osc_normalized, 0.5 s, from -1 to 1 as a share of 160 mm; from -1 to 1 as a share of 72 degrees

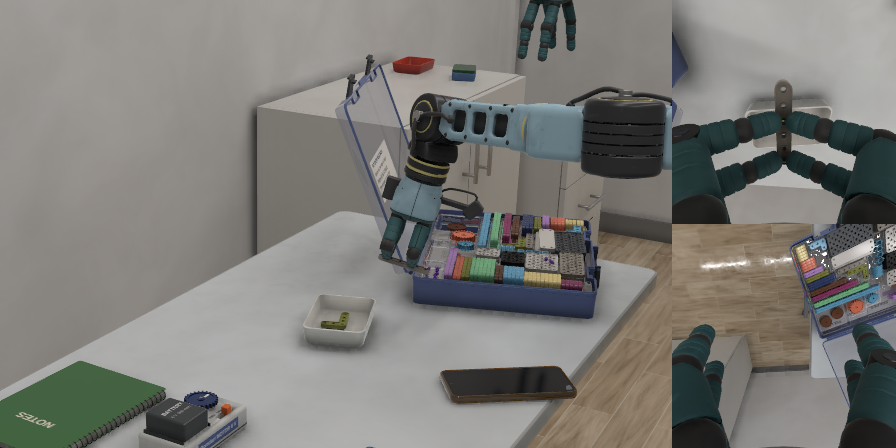R 557 -192 1092, 0 -1 -100, 6 100 -1, 112, tips 19 -66 131, 19 66 131, -19 66 131, -19 -66 131. L 568 365 853, 20 14 -97, -30 95 7, 2, tips 19 9 110, 19 -9 109, -19 -9 109, -19 10 109. Camera -76 1718 1413, 46 -83 -32, -87 -49 2

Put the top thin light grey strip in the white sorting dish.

[-0.001, 0.002, -0.002, 0.000, 0.000, 0.000, -1.00, 0.000, 0.000, 0.000, 0.000, 0.000, 0.000, 0.000, 0.000, 0.000, 0.000, 0.000, 0.000, 0.317, 0.234, -0.265, 0.010, -0.024, -0.163, 1.00, 0.000, 0.000, 0.000, 0.000, 0.000, 0.000, 0.000, 0.000, 0.000, 0.000, 0.000, 0.000]
